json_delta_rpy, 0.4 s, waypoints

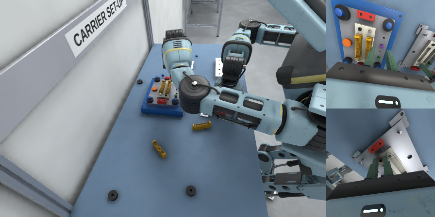R 362 65 46, 0 1 -100, 100 -2 0, 16. L 610 94 120, 0 0 -100, -91 -40 0, 30. Base. Camera 195 707 670, 46 -53 -71, -81 -58 -9

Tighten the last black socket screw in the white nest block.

{"right": {"position": {"x": -0.2, "y": 0.0, "z": 0.3}, "rotation": {"roll": 0.0, "pitch": 0.0, "yaw": -0.1}, "grip": 0.00}, "left": {"position": {"x": -0.3, "y": -0.1, "z": 0.1}, "rotation": {"roll": 0.6, "pitch": -0.1, "yaw": 0.0}}, "base": {"forward": -0.1, "left": 0.3, "turn_left": 0.0}}
